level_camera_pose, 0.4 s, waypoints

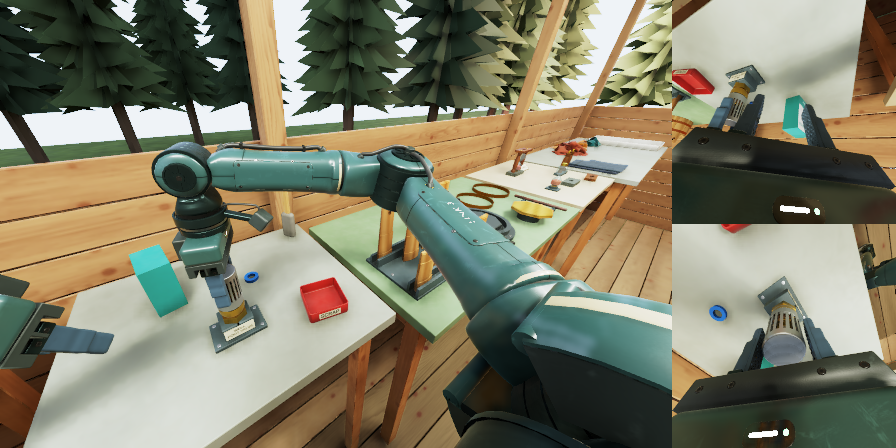R -193 296 296, 0 100 0, 26 0 -96, 53. L -297 243 157, 0 88 48, -100 0 -1, 53. Base. Camera 1205, 0 50 87, 100 0 0
R452574324500600500526500404053 L426561289500588548400500499053 B500500500

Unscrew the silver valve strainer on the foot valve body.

R452574324500600500440500420053
